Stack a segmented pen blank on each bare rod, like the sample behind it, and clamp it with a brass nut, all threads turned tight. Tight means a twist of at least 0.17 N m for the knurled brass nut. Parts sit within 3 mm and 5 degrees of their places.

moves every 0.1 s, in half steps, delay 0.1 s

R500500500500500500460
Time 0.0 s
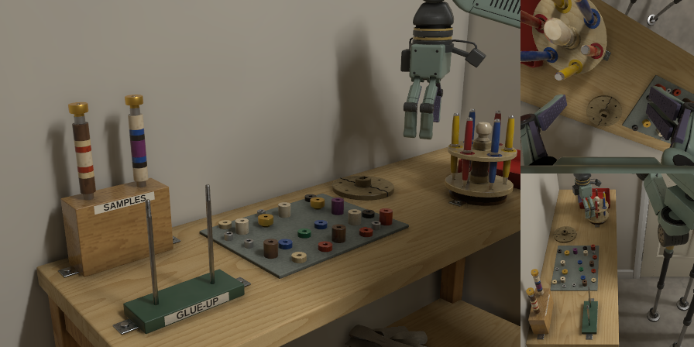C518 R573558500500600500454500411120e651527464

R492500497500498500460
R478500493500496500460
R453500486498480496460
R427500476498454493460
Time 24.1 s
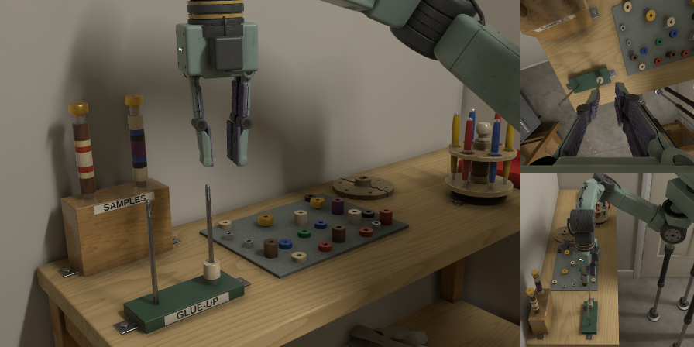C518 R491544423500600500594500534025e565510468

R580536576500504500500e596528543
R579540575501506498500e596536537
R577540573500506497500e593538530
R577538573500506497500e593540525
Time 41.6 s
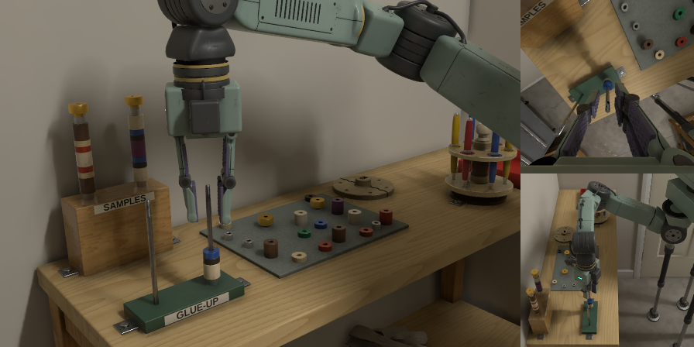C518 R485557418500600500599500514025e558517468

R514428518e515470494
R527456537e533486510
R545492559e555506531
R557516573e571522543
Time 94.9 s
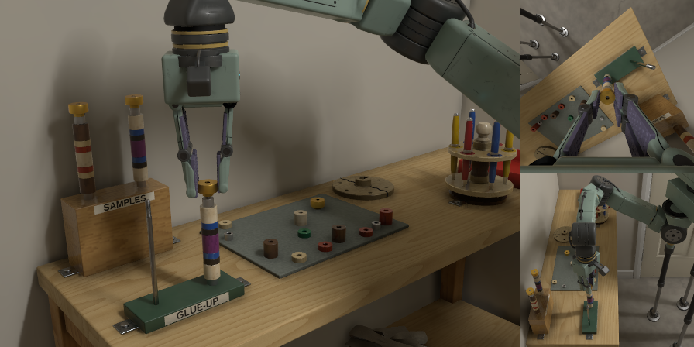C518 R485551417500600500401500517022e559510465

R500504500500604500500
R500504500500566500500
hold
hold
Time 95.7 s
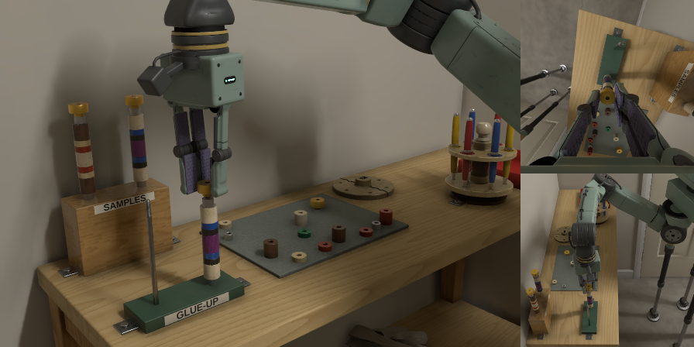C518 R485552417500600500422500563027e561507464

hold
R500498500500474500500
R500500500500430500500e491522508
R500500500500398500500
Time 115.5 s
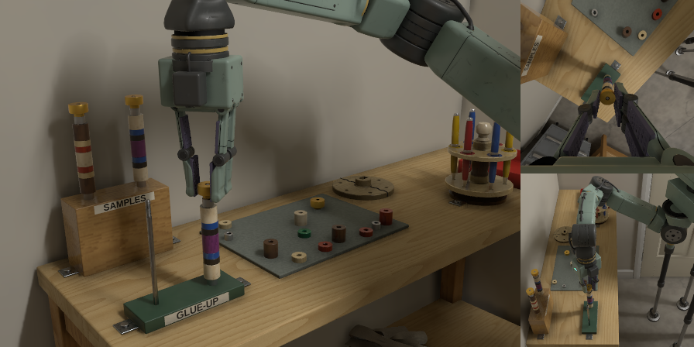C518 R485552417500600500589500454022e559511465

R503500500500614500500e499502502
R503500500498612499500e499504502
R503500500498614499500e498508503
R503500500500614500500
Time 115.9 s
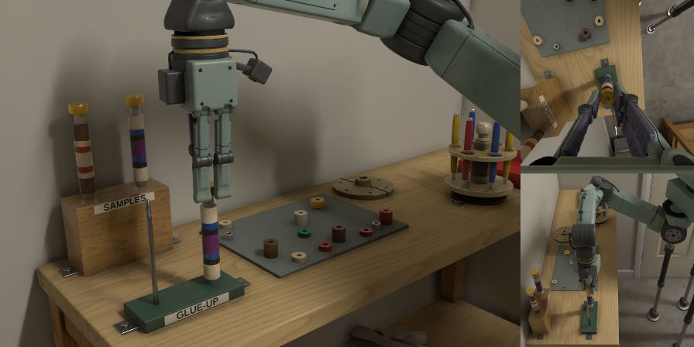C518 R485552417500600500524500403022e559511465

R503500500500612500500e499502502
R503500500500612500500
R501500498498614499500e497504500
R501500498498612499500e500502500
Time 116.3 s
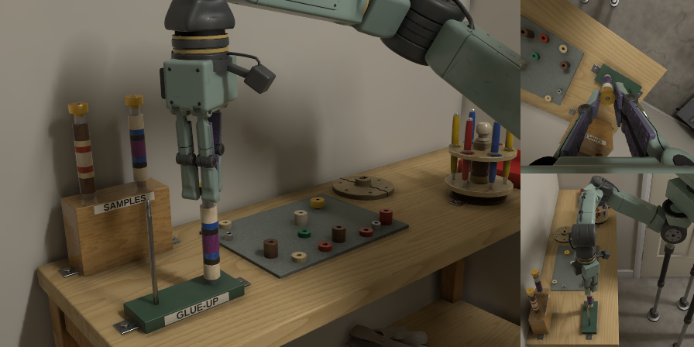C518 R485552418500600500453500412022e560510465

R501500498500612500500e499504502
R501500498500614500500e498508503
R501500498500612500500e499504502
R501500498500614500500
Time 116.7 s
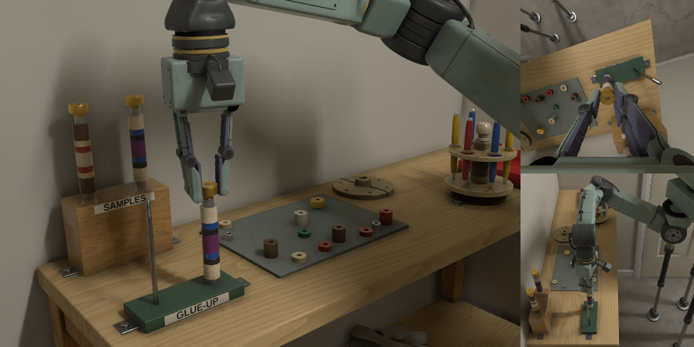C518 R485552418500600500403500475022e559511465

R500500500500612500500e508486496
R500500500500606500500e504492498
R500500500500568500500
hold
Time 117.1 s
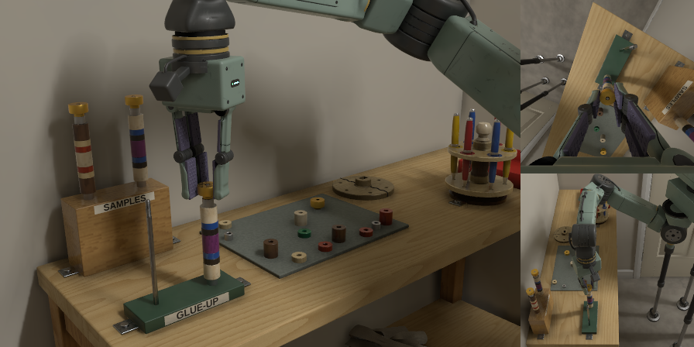C518 R485552417500600500415500553022e560509465

R500500500500504500500
hold
R500500500500500500510
R500500500500500500507
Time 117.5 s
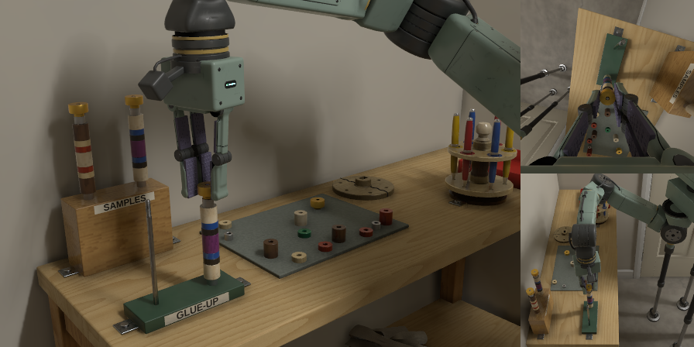C518 R485552417500600500422500562022e560509465

hold
hold
R500500500500492500500
R500500500500454500500
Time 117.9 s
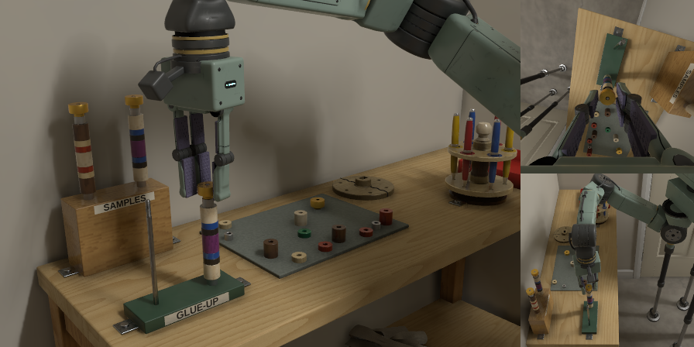C518 R485552417500600500422500563029e560509465

R500500500500412500500
R498502499500390500500e484538510
R498502499500386500500
R500500500500388500500
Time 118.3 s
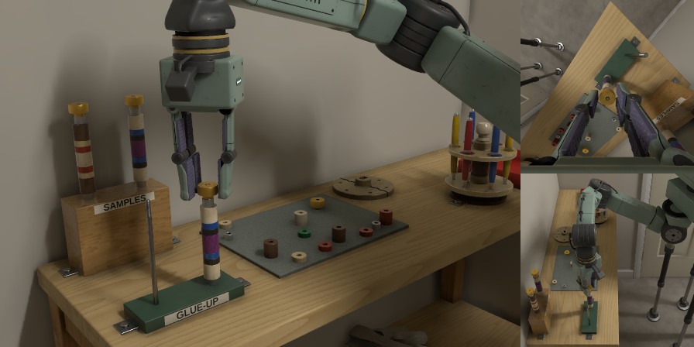C518 R485553417500600500401500513029e558514466

R500500500500388500500e489526504
R500500500500388500500e500500500
R500500500500388500500e497504500
R502500501500388500500e501494498
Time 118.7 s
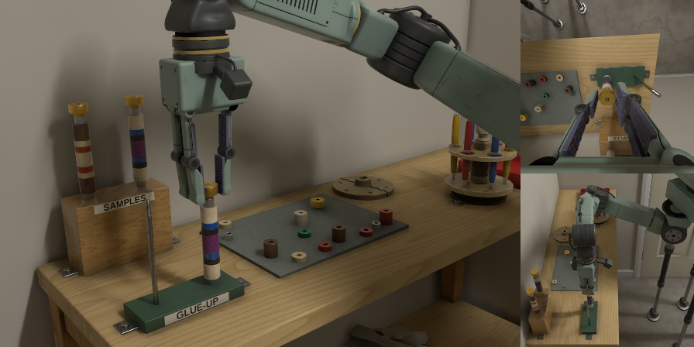C518 R485553417500600500424500435029e556519467

R500502500500388500500e498500499
R500500500502386501500e498498499
R500500500500388500500e500500500
R500500500500386500500e497504500
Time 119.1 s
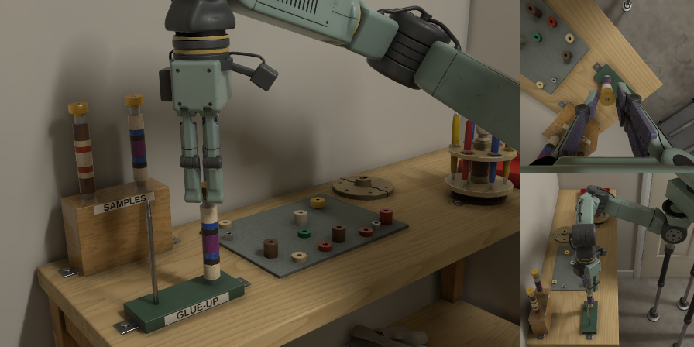C518 R485553417500600500497500400029e555520467

R500500500500390500500e498500499
R500500500502386501500e500500500
R500500500502386501500e503494500
R500500500500386500500e497504500
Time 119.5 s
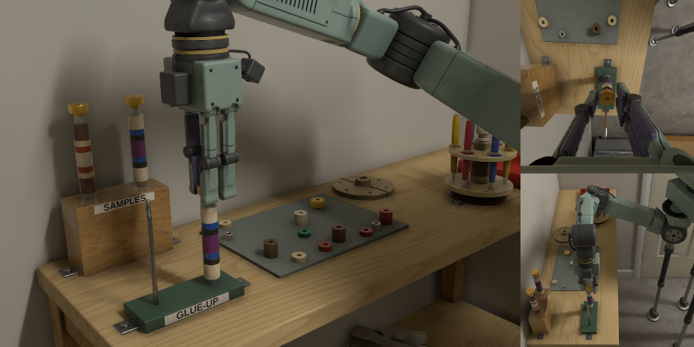C518 R485553417500600500572500431029e555520467

R500500500500386500500e501496498
R500500500500386500500e498502499
R500498500500388500500e500498500
R500500500500386500500e500500500
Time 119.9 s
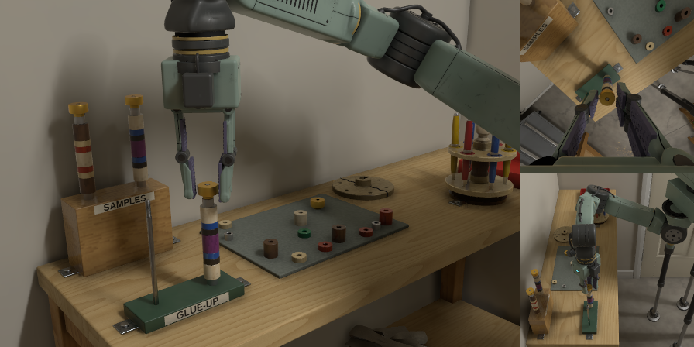C518 R485553417500600500600500507029e555520467

R500500500500388500500e499504502
R500500500500388500500e500500500
R500500500500388500500e500500500
R500500500500386500500e501496498
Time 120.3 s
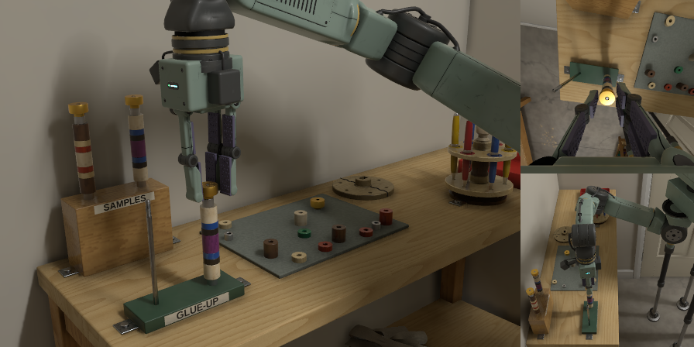C518 R485552417500600500552500585029e555520467

R500500500500388500500e499506502
R500500500500386500500e492522504
R500502500500394500500
R500500500500434500500e492518501
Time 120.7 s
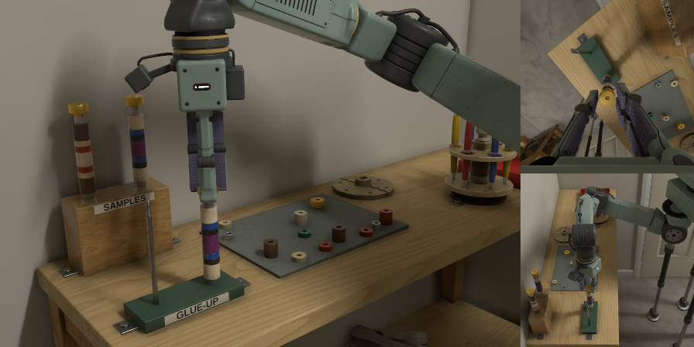C518 R485552417500600500473500596029e553524467

R500500500500474500500
hold
hold
R500500500500502500470
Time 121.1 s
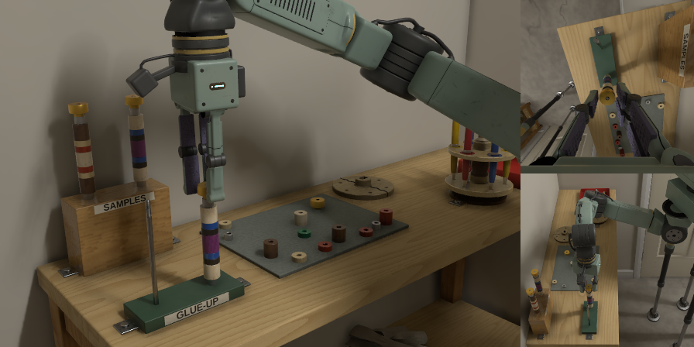C518 R485553417500600500454500589029e553524467

hold
hold
R500500500500508500500
R500500500500544500500
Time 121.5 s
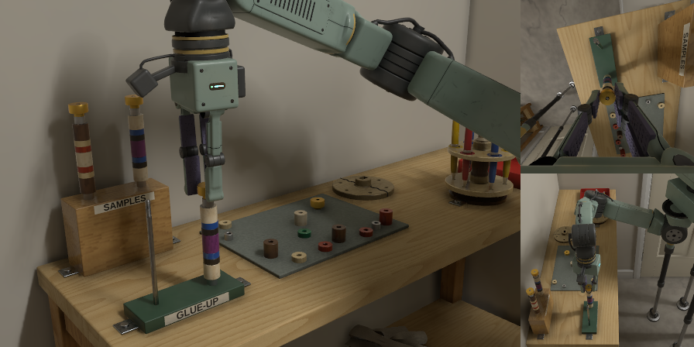C518 R485553417500600500456500590023e553524467

R500500500500582500500e514474498
R500500500500602500500
R500500500500608500500e517464495
R500500500500608500500
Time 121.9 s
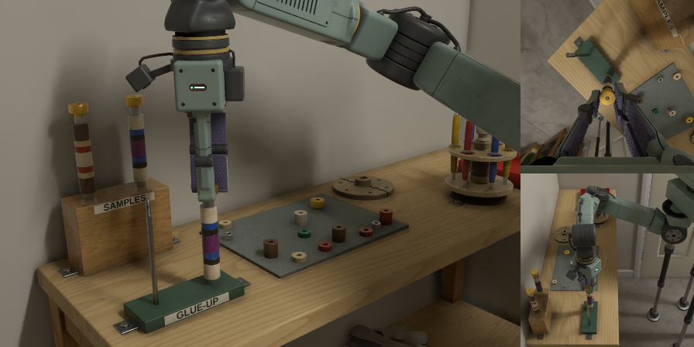C518 R485553417500600500524500597022e556518467

R500500500500606500500e518464494
R499500502500606500500
R499500502500608500500
R500500503500606500500e505488497
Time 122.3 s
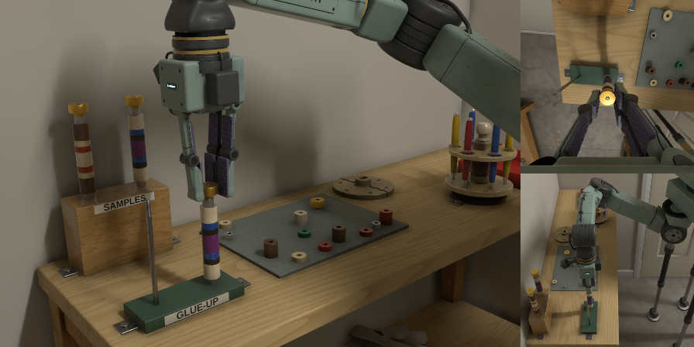C518 R485553417500600500580500560022e559513466

R502500501500610500500
R502500501500608500500e500500500
R502500501500606500500
R502500501500608500500e498508503
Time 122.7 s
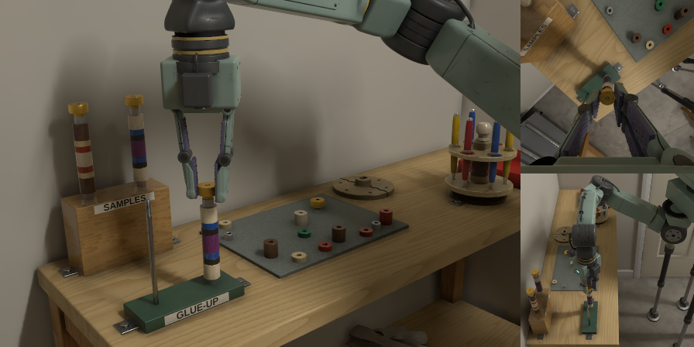C518 R485553417500600500597500475022e560510465

R502500501500608500500
R502500501500608500500e498508503
R502500501500608500500
R503500500498606499500e499504502
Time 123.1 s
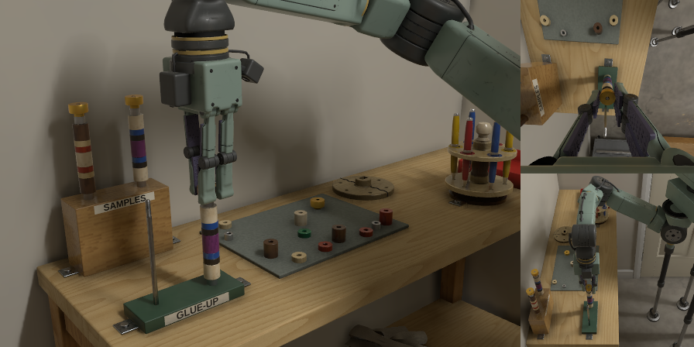C518 R485553417500600500550500414022e559511465

R503500500498608499500e502502501
R503500500498608499500e498508503
R503500500500606500500
R503502500500606500500e499504502
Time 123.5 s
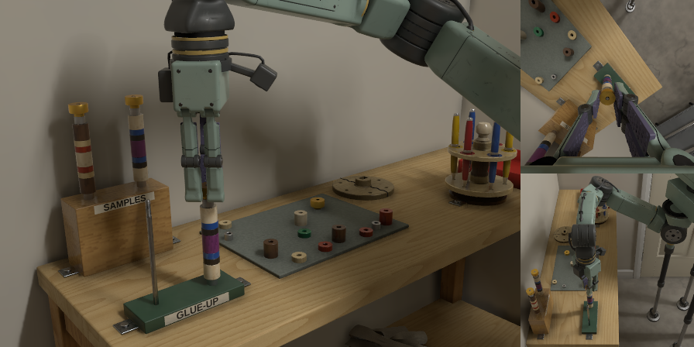C518 R485553418500600500473500404022e560511465

R503502500498606499500
R501502498498606499500e497502500
R501502498498608499500
R501502498500606500500e497506500
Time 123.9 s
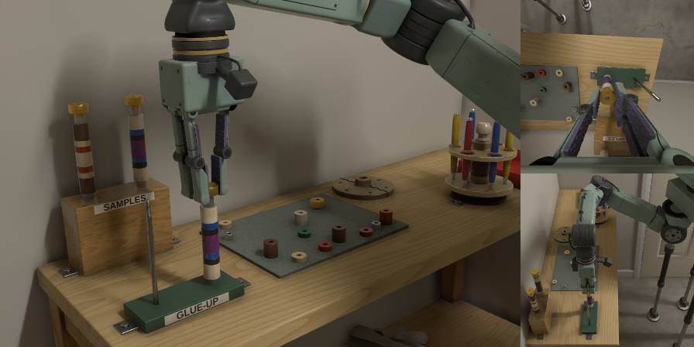C518 R485553418500600500418500443022e560511465

R501502498500608500500
R500502500498608499500e498508503
R500500500498604499500
R500500500500566500500
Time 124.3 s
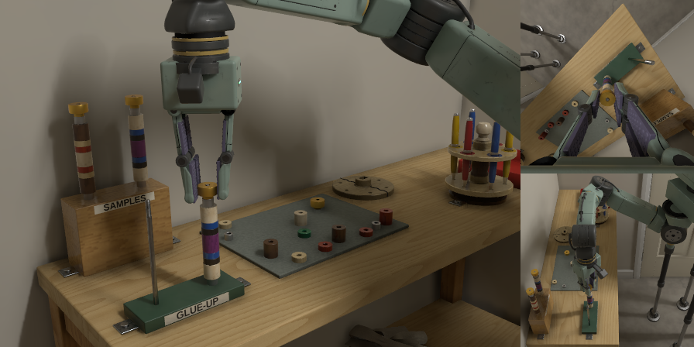C518 R485553417500600500404500526023e559511465

R502500501500524500500
hold
hold
R502500501500502500510
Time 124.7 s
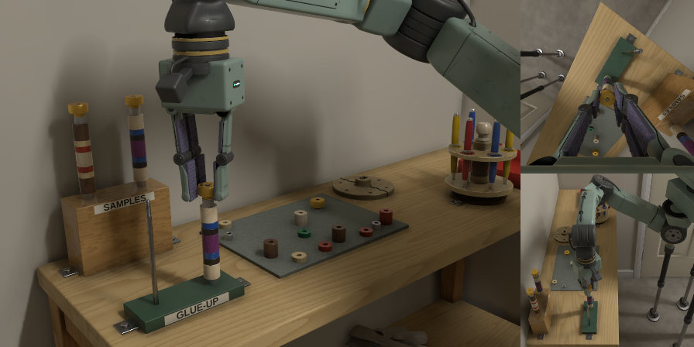C518 R485553417500600500407500536022e560510465

R502500501500502500507
R500500500
hold
hold
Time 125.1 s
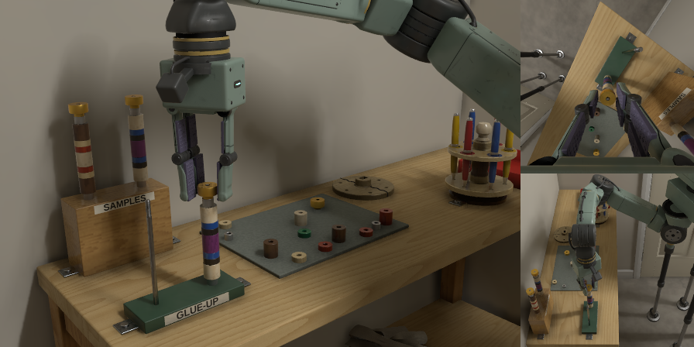C518 R485553417500600500407500537030e560510465

hold
R504498511
R510498526
R520496546
R526496564500500500489
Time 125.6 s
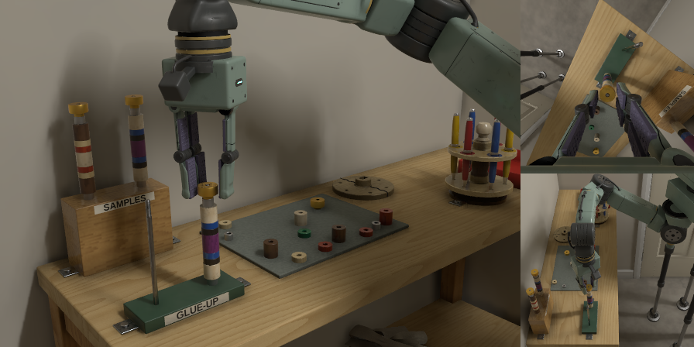C518 R487553421500600500407500537029e564511468

R522506576496498502500
R514522580492496504500
R503536574485494506500
R497544572478492508500
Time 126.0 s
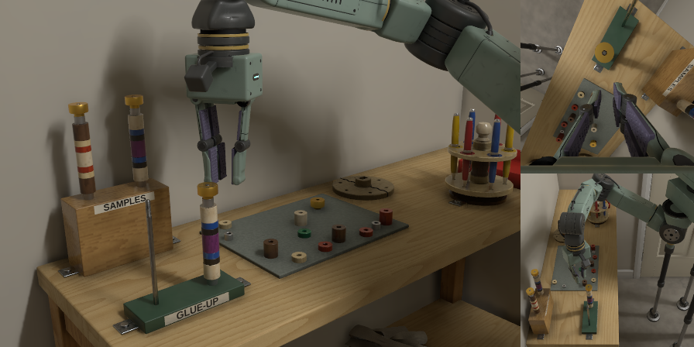C518 R490554435498600496406500535018e571515473

R495548568473490509500e535568533
R494552566471490511500
R495554558475492509500
R494556549482494506500
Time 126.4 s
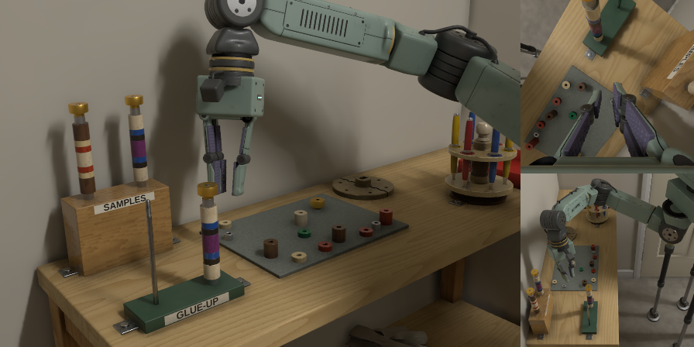C518 R489564450493597477404500529018e578530481

R498546532490496503500
R500532513
R500514503
R500504500
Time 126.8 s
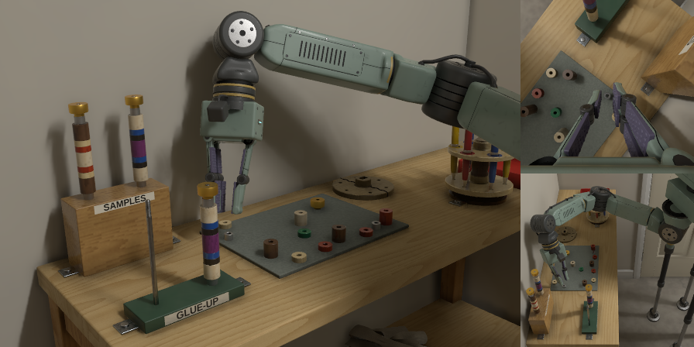C518 R488575457492594468403500526018e580540483

hold
hold
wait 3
R500508500
R500516500
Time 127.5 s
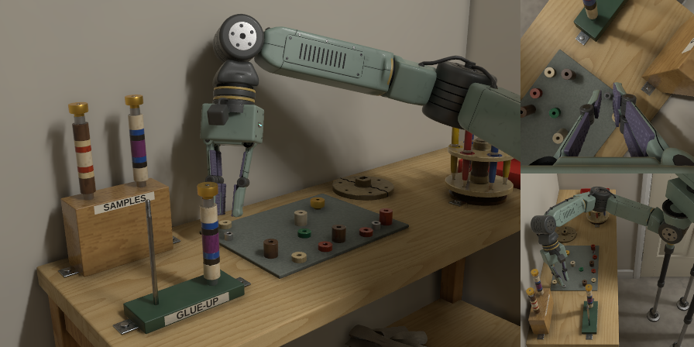C518 R488575457492595469403500526018e580540483

R500526500e506508502
R500532500e506510502
R500530500
R500522500
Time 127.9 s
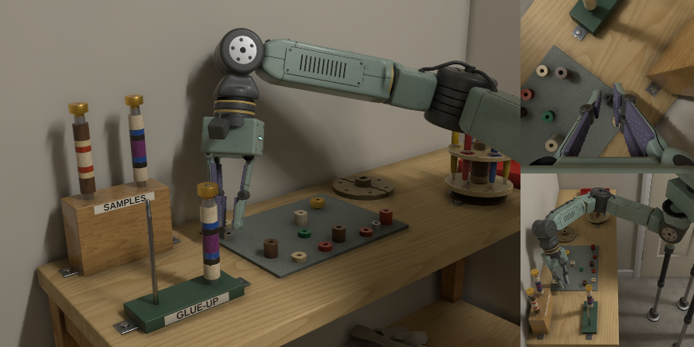C518 R488581457492595469403500526018e581543484

R500512500
R500504500
hold
R500500500500500500481
hold
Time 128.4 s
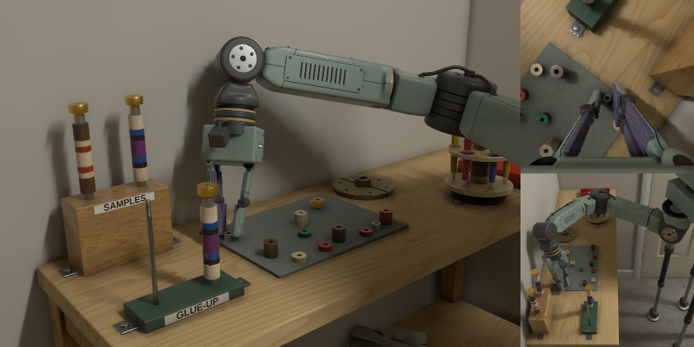C518 R488583457492595468403500526018e581544484

R500500500
hold
hold
hold
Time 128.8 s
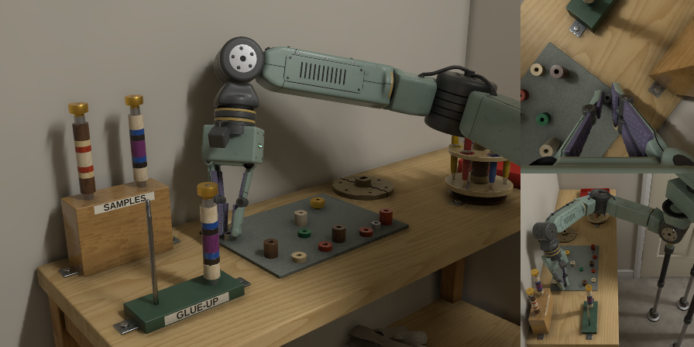C518 R488583457492595468403500526013e581544484

hold
hold
hold
hold
R500486500
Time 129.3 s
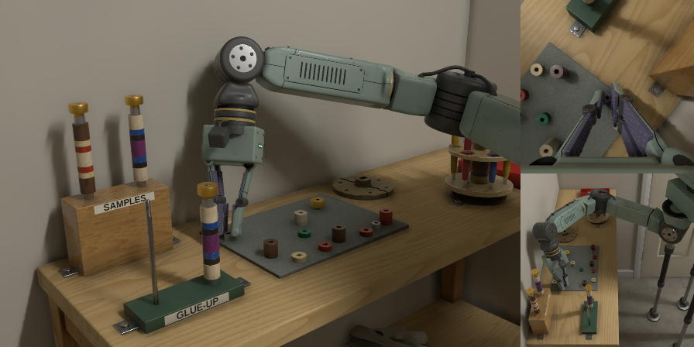C518 R488583457492595468403500526013e581544484

R500470500
R498444499
R496422492500498500500e486456492
R487416472500492500500e473450486
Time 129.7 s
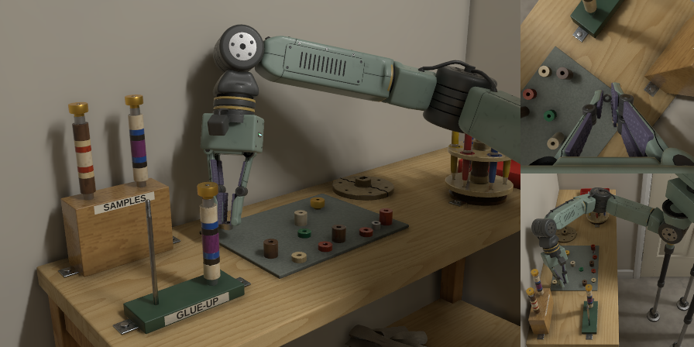C518 R488576457492594468403500526013e581541483

R477420449500486500500e459454481
R469436432500484500500
R465440422500482500500
R463448417500482500500
